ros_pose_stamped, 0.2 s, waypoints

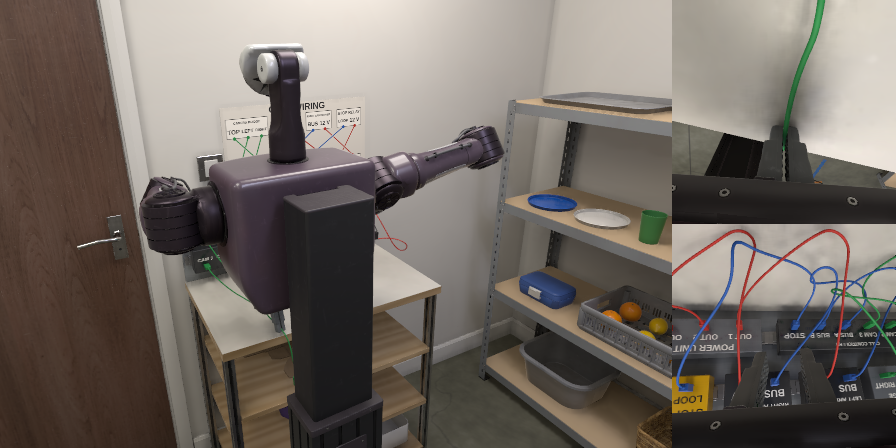R 486 -366 207, 75 14 -64, -18 98 1, 31. L 328 -69 14, -26 -4 -97, 18 -98 0, 3. Base. Camera -783 367 792, 81 -46 -36, -50 -87 -2
right_pose: {position: {x: 0.4859, y: -0.3656, z: 0.2075}, orientation: {x: -0.082, y: 0.902, z: 0.041, w: 0.422}}
right_gripper: {position: 0.0307}
left_pose: {position: {x: 0.3283, y: -0.0687, z: 0.0142}, orientation: {x: 0.987, y: 0.090, z: -0.131, w: 0.010}}
left_gripper: {position: 0.0027}
base: {forward: 0.0000, left: 0.0000, turn_left: 0.000}

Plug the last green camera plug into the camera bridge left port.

right_pose: {position: {x: 0.4859, y: -0.3655, z: 0.2075}, orientation: {x: -0.082, y: 0.902, z: 0.041, w: 0.422}}
left_pose: {position: {x: 0.3284, y: -0.0685, z: 0.0141}, orientation: {x: 0.987, y: 0.090, z: -0.130, w: 0.011}}
left_gripper: {position: 0.0000}
base: {forward: 0.0001, left: 0.0000, turn_left: 0.000}
